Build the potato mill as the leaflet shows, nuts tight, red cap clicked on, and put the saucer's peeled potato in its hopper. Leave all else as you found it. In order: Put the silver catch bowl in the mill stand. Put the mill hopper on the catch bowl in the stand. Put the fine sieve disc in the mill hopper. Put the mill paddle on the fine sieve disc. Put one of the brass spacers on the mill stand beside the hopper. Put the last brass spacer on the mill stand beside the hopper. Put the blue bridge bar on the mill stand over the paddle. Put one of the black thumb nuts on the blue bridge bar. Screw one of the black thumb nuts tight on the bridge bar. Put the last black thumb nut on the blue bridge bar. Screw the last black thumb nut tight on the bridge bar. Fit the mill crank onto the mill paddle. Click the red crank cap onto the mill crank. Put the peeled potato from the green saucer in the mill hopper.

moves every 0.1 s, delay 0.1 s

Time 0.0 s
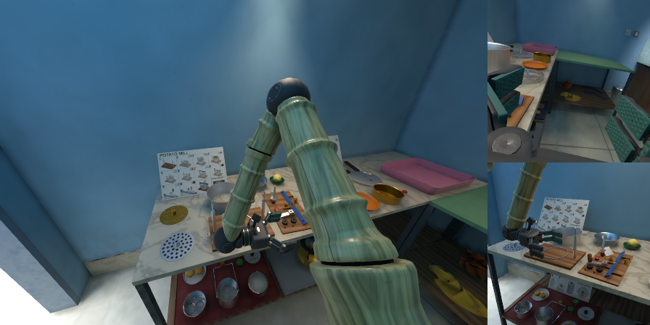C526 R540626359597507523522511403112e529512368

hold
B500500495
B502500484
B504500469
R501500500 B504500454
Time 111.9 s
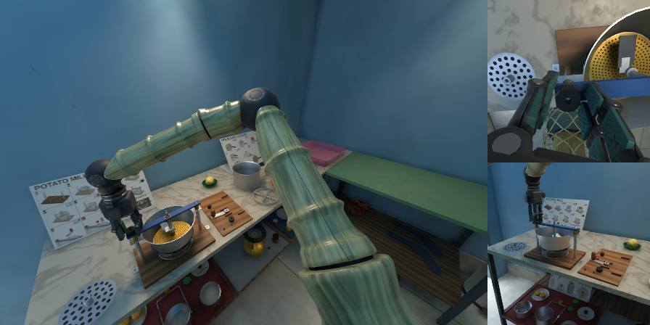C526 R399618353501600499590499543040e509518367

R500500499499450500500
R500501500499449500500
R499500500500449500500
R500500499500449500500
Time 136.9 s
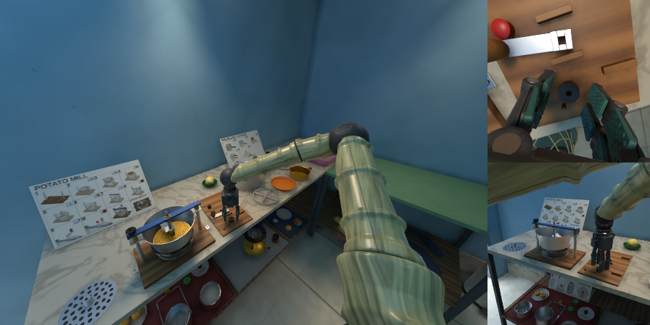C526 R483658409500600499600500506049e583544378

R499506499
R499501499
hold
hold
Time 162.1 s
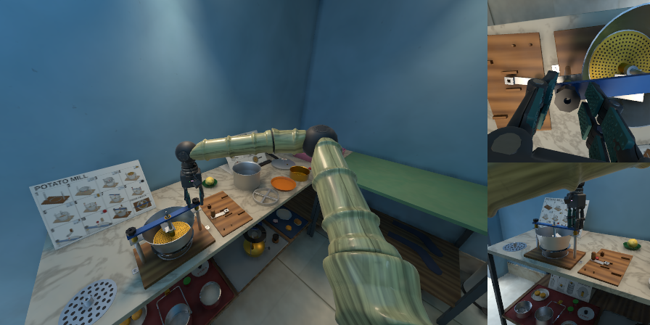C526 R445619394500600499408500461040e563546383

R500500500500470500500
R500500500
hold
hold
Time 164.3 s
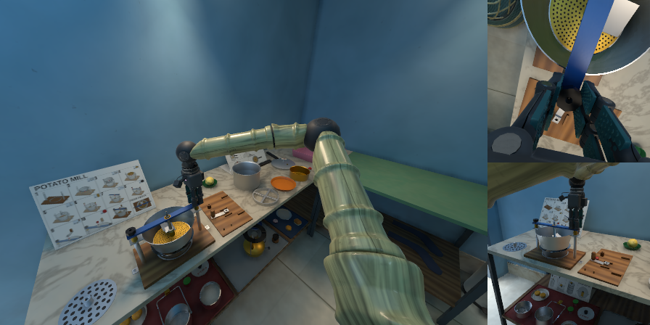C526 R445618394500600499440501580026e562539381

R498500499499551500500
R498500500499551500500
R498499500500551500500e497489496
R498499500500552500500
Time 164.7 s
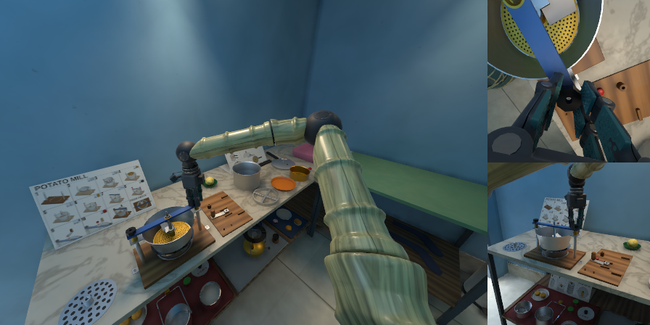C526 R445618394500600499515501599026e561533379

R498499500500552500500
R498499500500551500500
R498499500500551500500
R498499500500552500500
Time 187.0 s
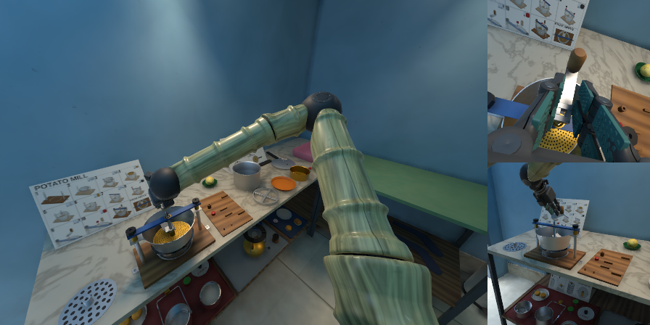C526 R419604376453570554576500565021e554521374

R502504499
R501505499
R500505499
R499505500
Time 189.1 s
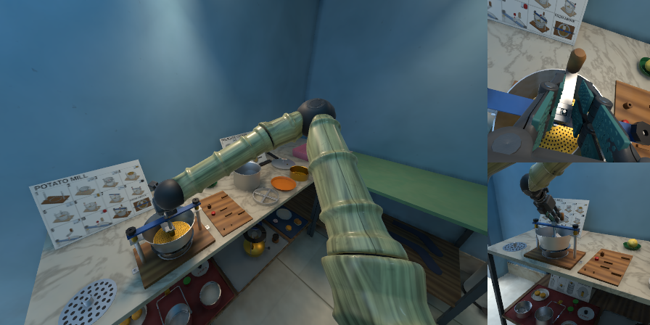C526 R420612376453570555576501565021e552525376

hold
hold
hold
hold
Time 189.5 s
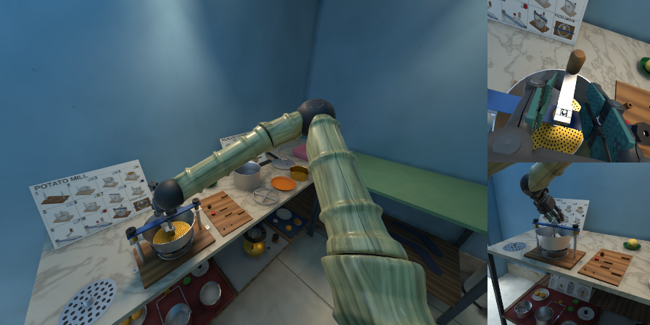C526 R420612376453570555576501565044e552525376

hold
R501493498
R504481496
R510475499
R518478507501501501500
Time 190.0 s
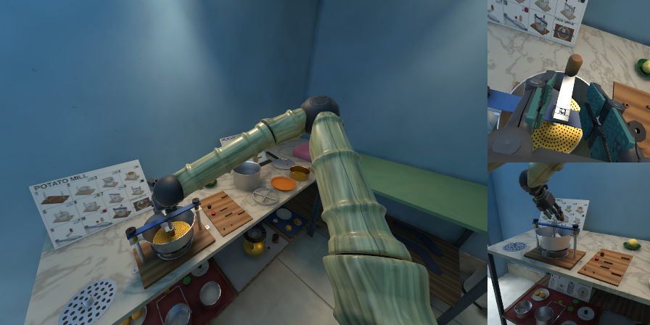C526 R421607375453569555576501565044e554523375

R528483519501502501500
R539484530502504501500
R547487535503505502500
R550493537503506502500
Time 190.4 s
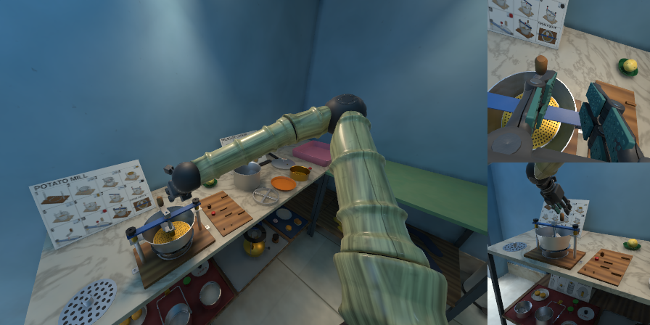C526 R436599385454567558579501561044e571522372

R549504539503507502500
R546514538503506502500e548531495
R540527535503506502500
R529539533504507502500
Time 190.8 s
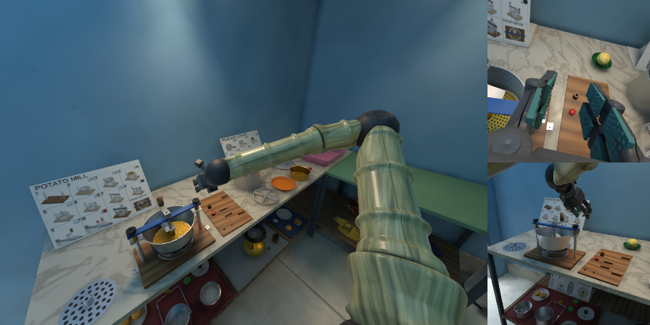C526 R457603401457563565584501554044e594532369

R513550528504506502500
R499557522503505501500
R492558518502504501500
R490557516
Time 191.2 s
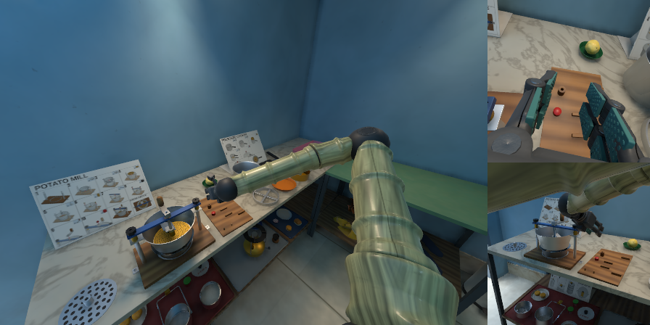C526 R462625413462559571588501547044e596545373

R491549513
R493535509
R495521505
R497508501
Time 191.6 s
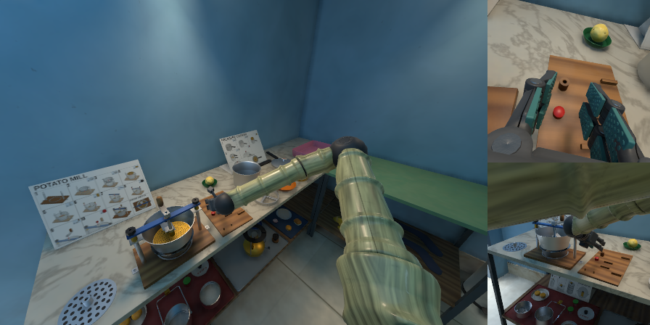C526 R459644419462558572589501546044e588555379

hold
hold
hold
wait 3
R498511502500499499500
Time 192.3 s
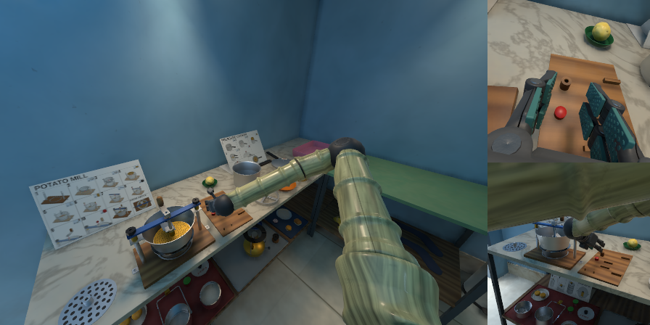C526 R458645419462558572589501546044e586556380

R497522505
R497527507
R497524506
R497518504
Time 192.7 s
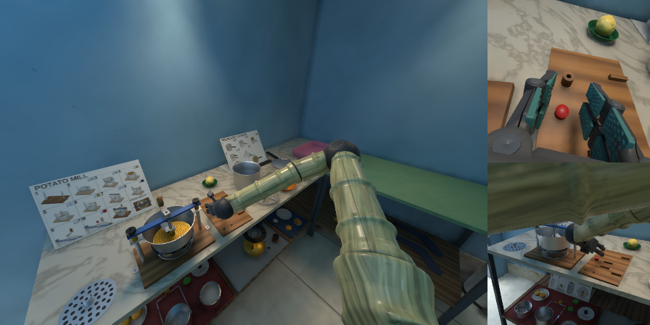C526 R457653421462559571588500547044e584560382

R497512503
hold
R500501500
hold
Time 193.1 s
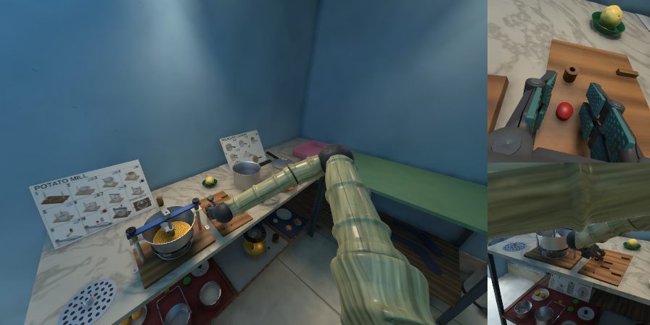C526 R456659422462559571588500547044e581563383

hold
R499500500500500500460
R499500500500500500460
R500499500500500500463
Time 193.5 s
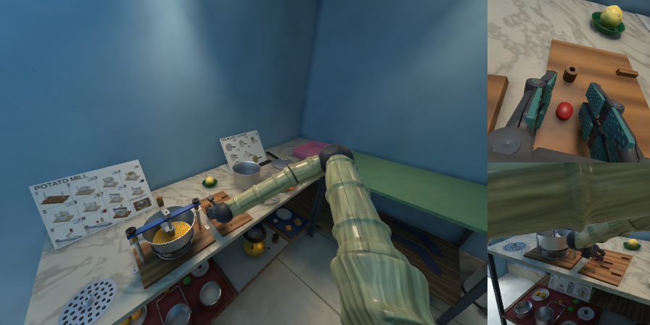C526 R456659423462559571588500547037e581563383

hold
R500498499
R500488499
R500474500
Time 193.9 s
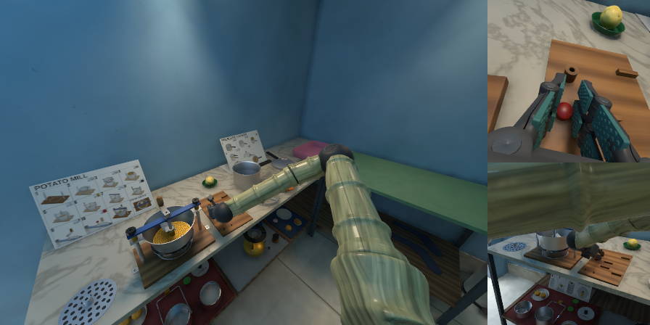C526 R456658422462559571588501547020e581563383

R499457500
R499445499
R500439499
R499437499500499499500
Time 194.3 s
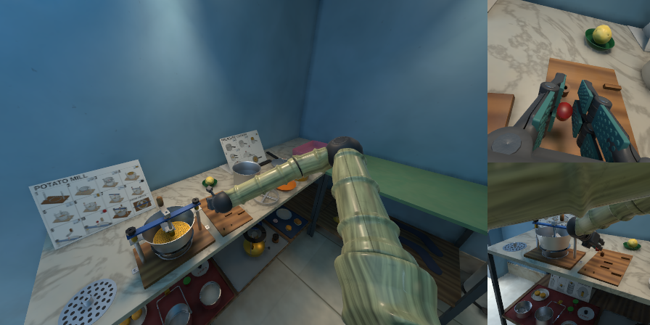C526 R456641422461559571588501547020e585554380

R495440493500495499500
R490442484500492500500
R483451471500492500500
R476462460500492500500
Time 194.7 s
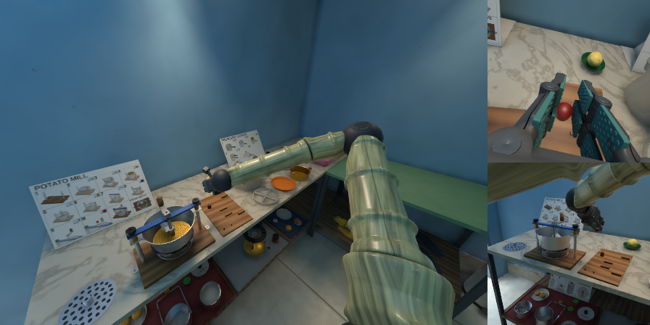C526 R454615419457559568585500553020e591540373

R470475452500491500500
R469484448500491500500
R469493446500491500500
R468500446500492500500e470492507
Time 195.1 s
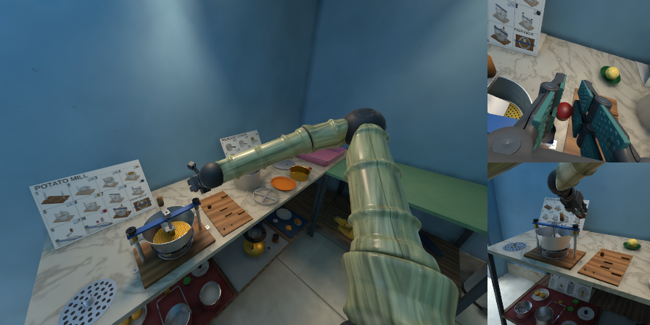C526 R443602399449559563577500563020e585530372

R468506448500493501500e465496509
R472510453499494500500
R479509463499495500500
R486506475
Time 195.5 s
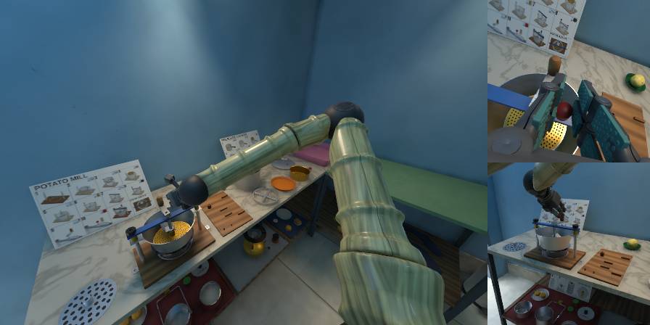C526 R430604376442559557570500571020e570527374

R493503488
hold
hold
R500500500
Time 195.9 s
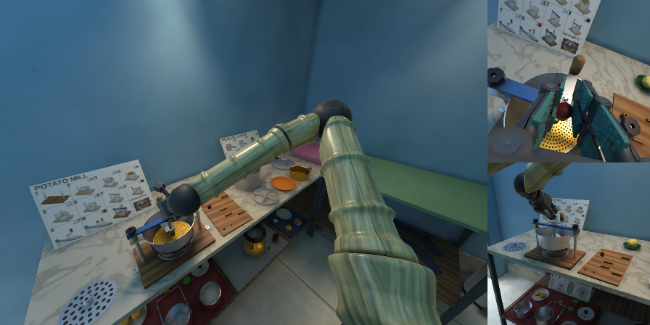C526 R426606370441559555569501573020e564526375

hold
hold
hold
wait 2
R498501501
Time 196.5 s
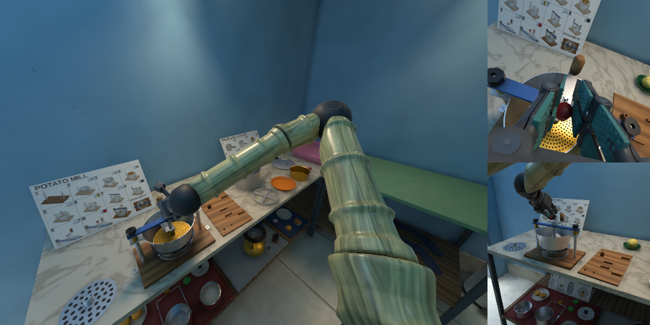C526 R426606370441559555569501573020e564526375

R497501502
R496501503
R496500504
R496500504
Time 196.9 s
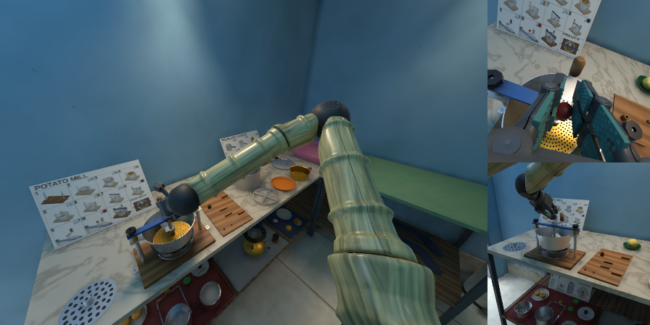C526 R424606371441559555569501573020e563526376

R496501503
R496501503
R496500504
R496500504
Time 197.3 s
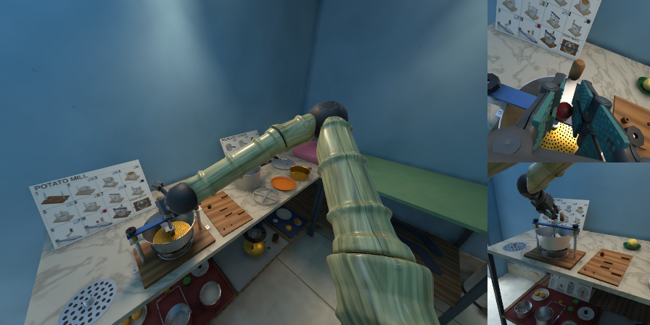C526 R423607373441559555569501573020e562527376

R496501503
R495501503
R496501503
R498503502
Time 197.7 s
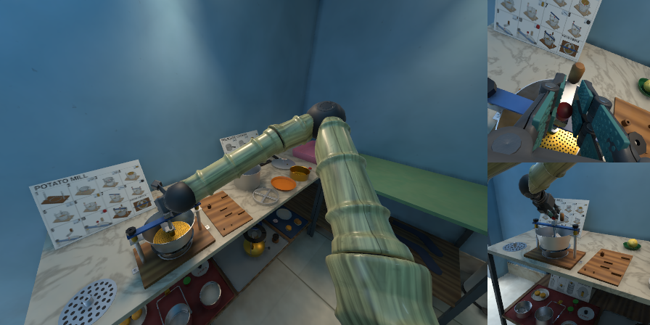C526 R421607374441559555569501573020e560527376

R499504500
R500505499
R500506499
R499507500
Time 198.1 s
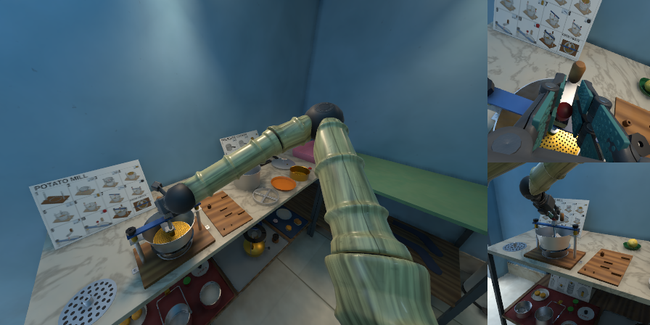C526 R421609375441559555569501573020e559528377

R499506500
R499500500
hold
hold
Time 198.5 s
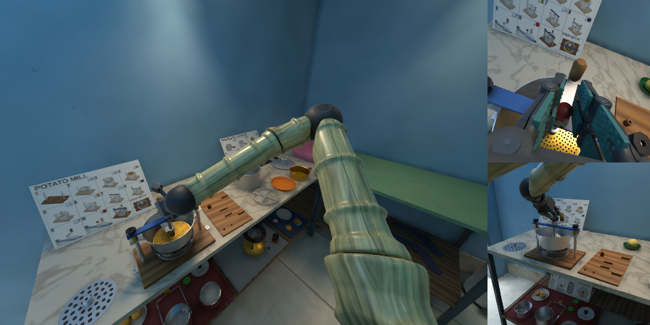C526 R421610375441559555569500573020e559529377

hold
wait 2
R499499500501500501540
R499499500501500501540
R499500500500500500540
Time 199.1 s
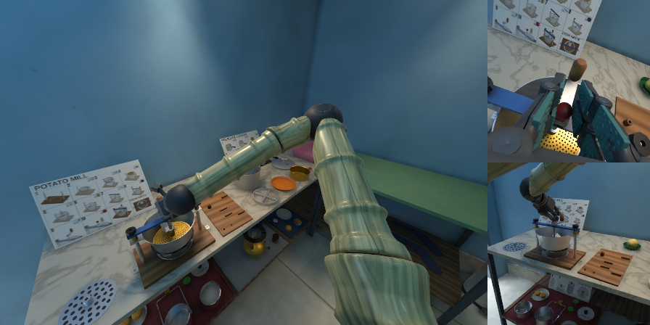C526 R421610375441559555569500573027e559528377

R500500500500500500526
hold
hold
R500498499
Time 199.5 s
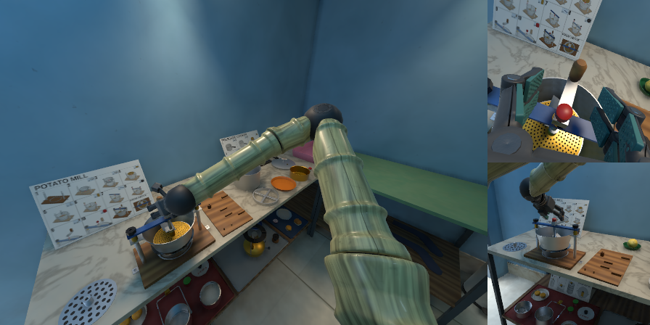C526 R421610375441558556569500573075e559529377

R503490499
R505484503
R506489517500501500500
R505499534500503500500
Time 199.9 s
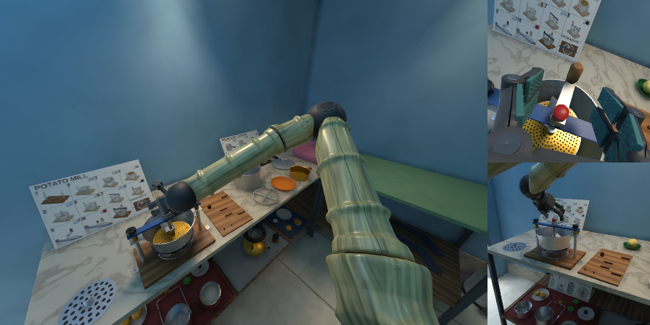C526 R422606375441558556569500573075e562527376

R506505551500506501500
R507506560501509501500
R509506564501510501500
R509507564501511501500
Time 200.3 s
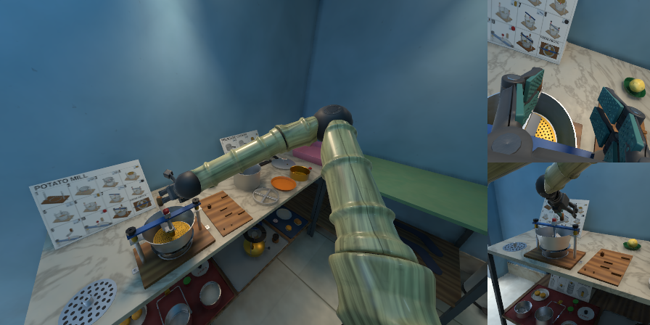C526 R424607395445558561575501567075e566530377

R508509564502512501500
R508511563502512501500
R508513563502512501500
R508515562502511500500
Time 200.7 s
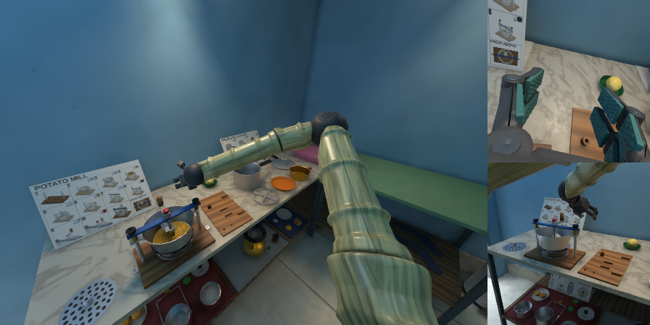C526 R428611424456556570585501553075e565535379

R508517561502511500500
R508519561502512501500
R507521560502512501500
R507522560502512501500
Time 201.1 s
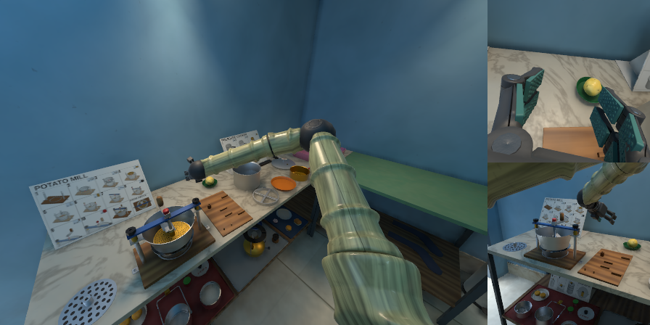C526 R432619452468555577593500538075e558542383

R507523560502511500500
R507525559502511500500
R506527555502509501500
R505528547501506501500
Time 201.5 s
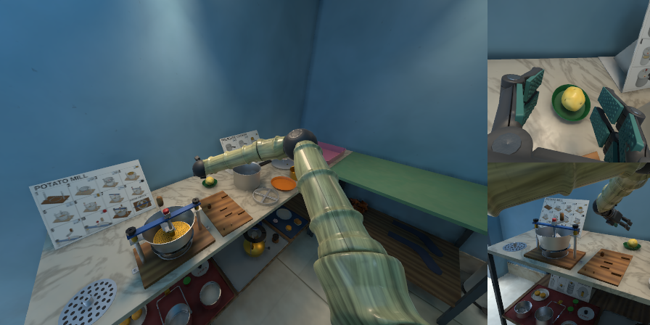C526 R436630479482553583598500521075e547552386

R502525531501503500500
R499521516
R499511505
hold
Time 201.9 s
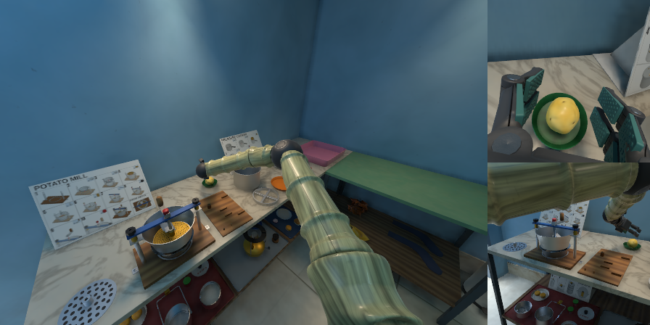C526 R437641494487553584599500516075e538561388

R499499499
hold
R499503500
R501512503500501500500
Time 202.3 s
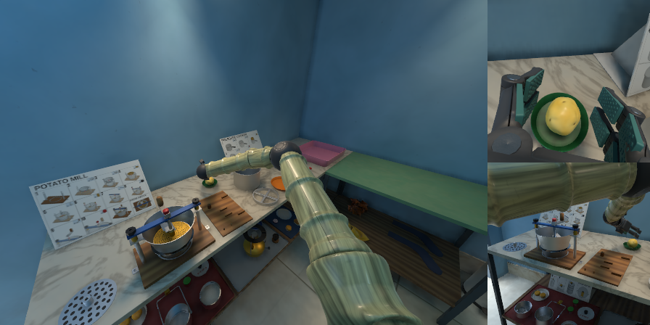C526 R437642494487552584599500516075e538562388

R503522506
R502528508500501500500
R501526509500501500500
R500519506
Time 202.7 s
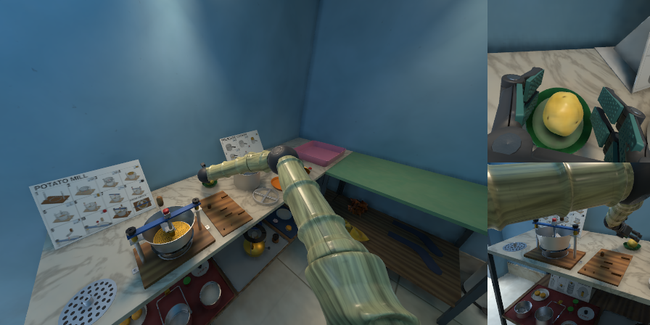C526 R438650497488553584599500514075e535568389

R500512504
hold
R499501500
hold
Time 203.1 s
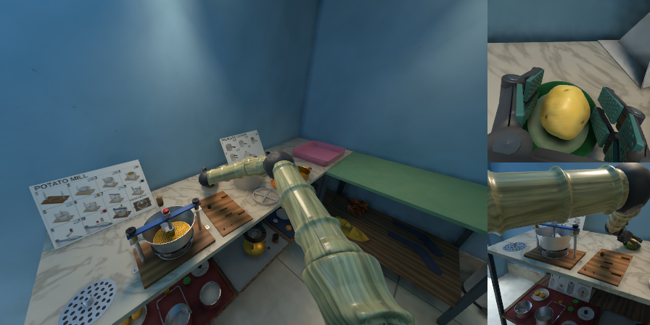C526 R438657499488553584599500514075e533572389

hold
hold
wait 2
R500498499
hold
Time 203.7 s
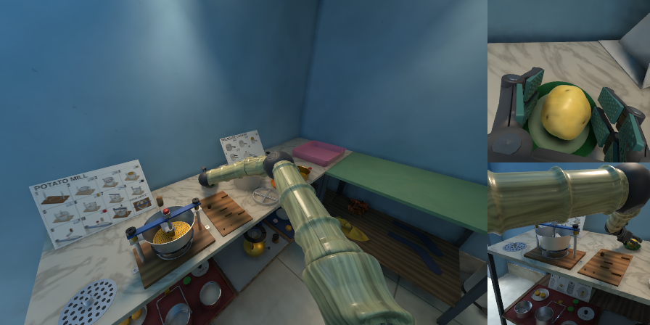C526 R438657499488553584599500514075e532572389

hold
R500500500
R500500500500500500480
hold
hold
